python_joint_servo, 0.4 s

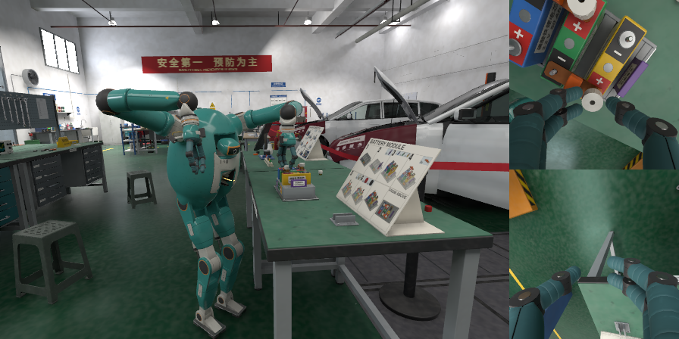R joints 72 112 -54 122 94 -77 -87, 395 -449 205, 28 -16 -95, -46 84 -28, 31, tips 0 -25 146, 12 24 147, -12 24 147. L joints 108 40 -82 88 -77 85 49, 475 26 150, -1 -1 -100, 93 -37 -1, 27, tips 0 23 146, 12 -22 147, -12 -21 146. Torso joints 471. Base. Camera 1101 -1073 378, -58 79 -19, 81 59 -3
right.servo_j([1.254, 1.963, -0.937, 2.127, 1.636, -1.346, -1.512])
right.gripper.move(0.031)
right.move_thumb(0.000, -0.025, 0.146)
right.move_index(0.012, 0.024, 0.147)
right.move_middle(-0.012, 0.024, 0.147)
left.servo_j([1.892, 0.696, -1.433, 1.540, -1.338, 1.482, 0.850])
left.gripper.move(0.027)
left.move_thumb(0.000, 0.023, 0.146)
left.move_index(0.012, -0.022, 0.147)
left.move_middle(-0.012, -0.021, 0.146)
torso.move(0.471)
base.move(0.000, 0.000, 0.000)

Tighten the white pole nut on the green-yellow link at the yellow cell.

right.servo_j([1.253, 1.962, -0.938, 2.127, 1.635, -1.345, -1.511])
left.servo_j([1.937, 0.710, -1.502, 1.552, -1.297, 1.429, 1.794])
left.gripper.move(0.028)
left.move_thumb(0.000, 0.022, 0.146)
left.move_middle(-0.012, -0.022, 0.146)
